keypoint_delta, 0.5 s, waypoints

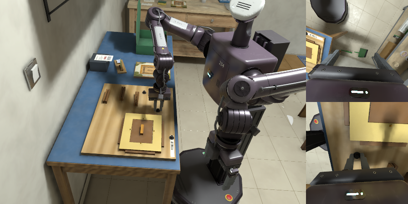R 77 839 989, 0 100 0, -100 0 -9, 20. L 233 615 449, 0 100 0, 28 0 -96, 110. Base. Camera 874, 4 63 78, 100 -6 0

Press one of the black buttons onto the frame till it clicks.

R501504500479500499519500502 L500500501500499499500499499 B500501500
